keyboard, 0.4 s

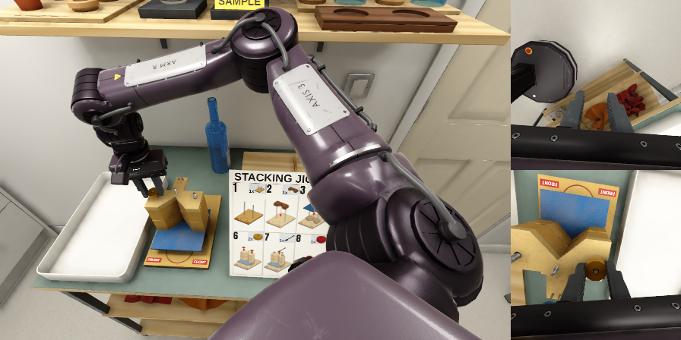R -265 477 382, 0 100 0, -98 0 -18, 27. L -430 482 -36, 0 100 1, -75 0 66, 30. Base. Head -49 46. Camera 1513, 0 72 69, 100 0 0

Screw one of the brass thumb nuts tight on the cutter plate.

R> d1 e48 x9
